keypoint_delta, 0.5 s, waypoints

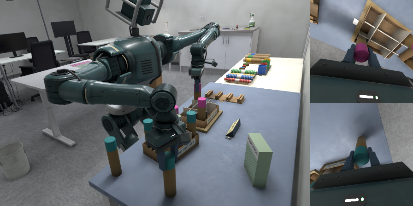R 8 401 457, 0 100 1, -77 0 -64, 38. L 204 385 1010, 1 100 1, -35 1 -94, 37. Base. Camera 527, -3 41 91, 100 8 0

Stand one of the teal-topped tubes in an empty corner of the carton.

R499500501499500495506500501 L500511502501500502498501493 B500500500
